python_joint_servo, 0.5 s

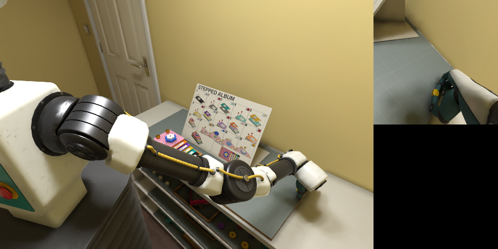R joints 19 47 41 64 -40 -31, 400 -669 811, 0 0 -100, 97 -26 0, 4, tips 18 32 106, 18 60 108, 7 44 67, -10 40 59, -21 40 54. Torso joints 440. Base. Camera -269 -469 1558, 78 28 -56, 28 -96 -8
arm.servo_j([0.334, 0.826, 0.717, 1.123, -0.707, -0.533])
arm.gripper.move(0.004)
arm.move_thumb(0.018, 0.032, 0.106)
arm.move_index(0.018, 0.060, 0.108)
arm.move_middle(0.007, 0.044, 0.067)
arm.move_ring(-0.010, 0.040, 0.059)
arm.move_little(-0.021, 0.040, 0.054)
torso.move(0.440)
base.move(0.000, 0.000, 0.000)

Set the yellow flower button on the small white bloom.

arm.servo_j([0.016, 1.014, 1.224, 1.082, -0.752, -0.081])
arm.gripper.move(0.002)
arm.move_thumb(0.018, 0.033, 0.105)
arm.move_index(0.019, 0.056, 0.106)
arm.move_middle(0.007, 0.045, 0.065)
arm.move_ring(-0.010, 0.042, 0.058)
arm.move_little(-0.021, 0.040, 0.052)
